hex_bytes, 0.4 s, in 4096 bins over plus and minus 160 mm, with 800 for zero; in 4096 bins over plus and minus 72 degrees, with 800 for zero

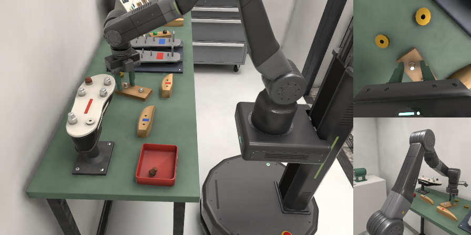R -173 566 835, 0 100 0, 78 0 62, 41. Base. Camera 595, 1 65 76, 100 -2 0

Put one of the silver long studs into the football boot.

80A80580280280C7F2FE7800800800
